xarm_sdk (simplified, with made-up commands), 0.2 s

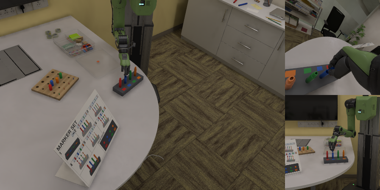R 428 -151 127, 8 -3 -100, 100 5 8, 3, tips 15 36 124, 23 52 125, 6 57 125, -10 43 56. Base. Camera 1752 -349 1247, -69 17 -70, 16 98 8
arm.set_servo_cartesian([428.1, -151.3, 127.0, 175.2, 1.8, 92.8])
arm.set_gripper_position(27)
arm.move_thumb(14.6, 36.3, 123.6)
arm.move_index(23.2, 52.1, 125.0)
arm.move_middle(5.7, 56.5, 125.2)
arm.move_ring(-10.3, 42.9, 56.0)
base.move(0.0, 0.0, 0.0)

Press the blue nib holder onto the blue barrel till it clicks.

arm.set_servo_cartesian([426.8, -149.4, 120.0, 174.5, 4.2, 96.3])
arm.set_gripper_position(0)
arm.move_thumb(14.5, 46.3, 120.1)
arm.move_index(22.8, 47.9, 123.5)
arm.move_middle(5.6, 50.7, 122.8)
arm.move_ring(-10.3, 42.9, 55.9)
